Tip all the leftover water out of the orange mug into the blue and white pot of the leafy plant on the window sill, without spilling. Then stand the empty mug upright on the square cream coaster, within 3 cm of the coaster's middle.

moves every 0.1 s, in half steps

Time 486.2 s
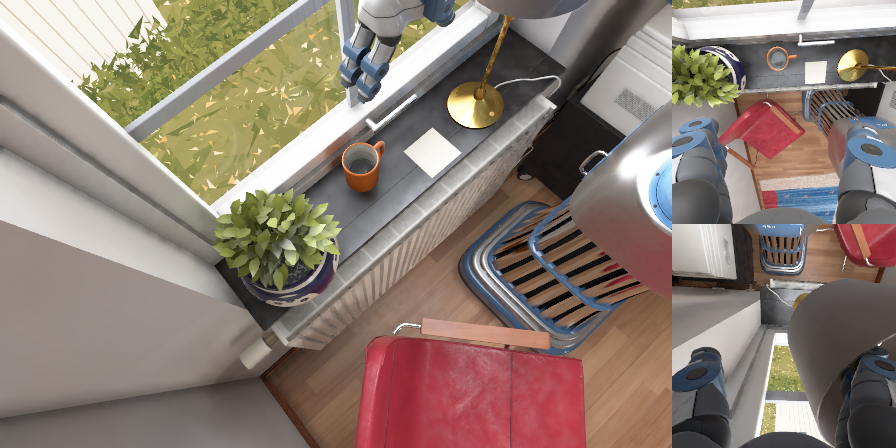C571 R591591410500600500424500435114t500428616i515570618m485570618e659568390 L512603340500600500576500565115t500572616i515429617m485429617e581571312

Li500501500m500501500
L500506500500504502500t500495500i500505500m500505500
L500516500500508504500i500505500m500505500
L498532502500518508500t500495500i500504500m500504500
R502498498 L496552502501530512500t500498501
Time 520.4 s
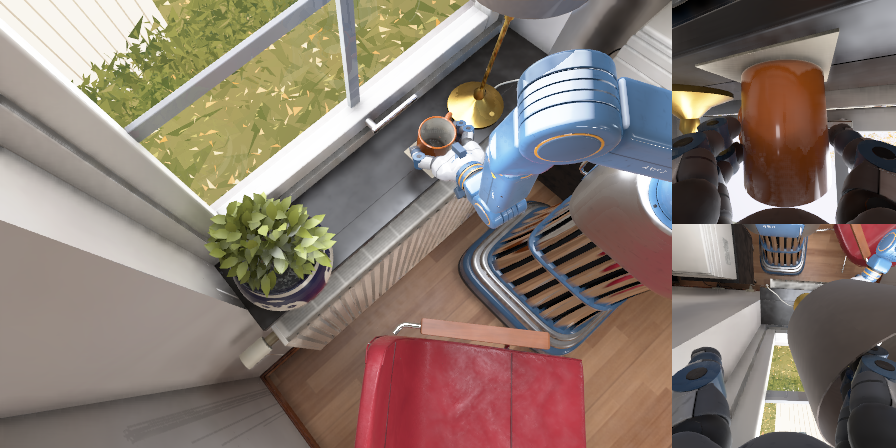C571 R591591410500600500424500435114t500428616i515570618m485570618e659568390 L539703362463541583409500460080t500553616i514451618m483450618e555604314

L513468471t500510500m501488500
L516460459t500507500i501491500m501492500
L514456449
L513454438
L513454428
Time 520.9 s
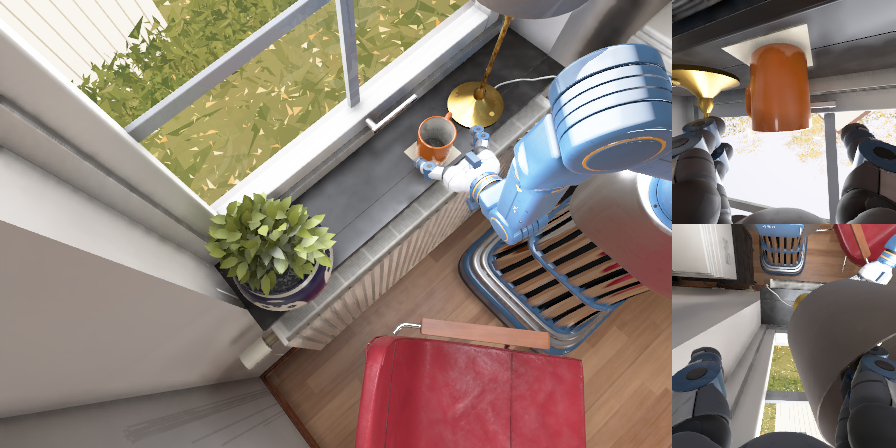C571 R591591410500600500424500435114t500428616i515570618m485570618e659568390 L542692349463541583409500459108t500566616i515435618m485436618e560593305

L513454424
L511454422
L511458428
L509466438
L506476456
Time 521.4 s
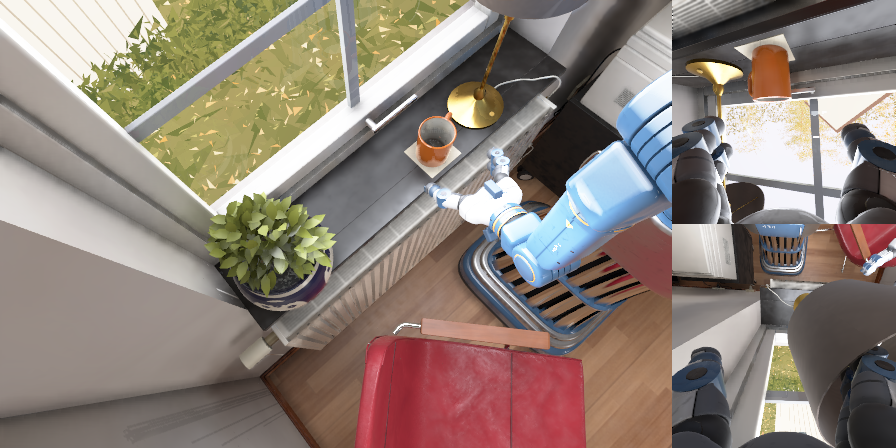C571 R591591410500600500424500435114t500428616i515570618m485570618e659568390 L545681330463541583409500459109t500566616i515435618m485435618e570582293

L503484474
L500492490
hold
hold
hold
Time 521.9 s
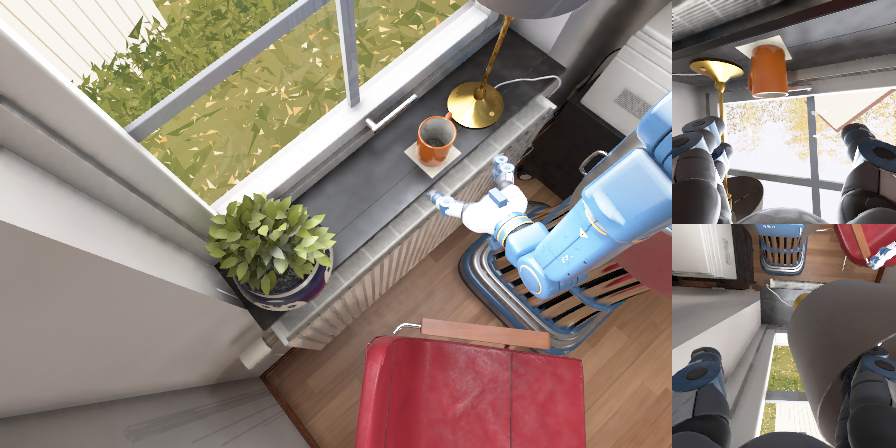C571 R591591410500600500424500435114t500428616i515570618m485570618e659568390 L546679326463541583409500460109t500566616i515435618m485435618e572580291

hold
hold
hold
hold
hold
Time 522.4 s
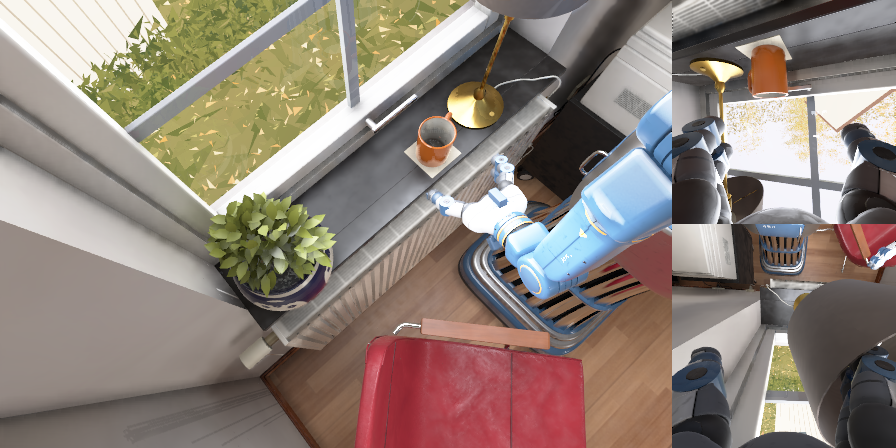C571 R591591410500600500424500435114t500428616i515570618m485570618e659568390 L546679326463541583409500460109t500566616i515435618m485435618e572580291

L502500498
hold
hold
hold
hold
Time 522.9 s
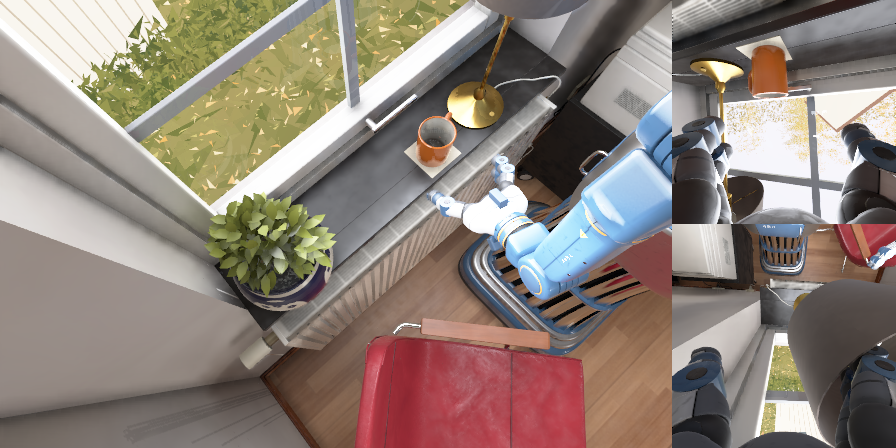C571 R591591410500600500424500435114t500428616i515570618m485570618e659568390 L546679326463541583409500460109t500566616i515435618m485435618e572580291

hold
hold
hold
hold
hold
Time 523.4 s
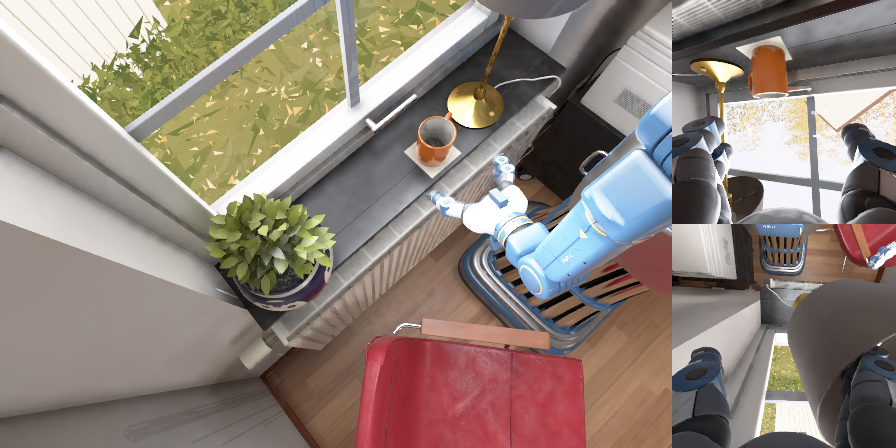C571 R591591410500600500424500435114t500428616i515570618m485570618e659568390 L546679326463541583409500460109t500566616i515435618m485435618e572580291

done
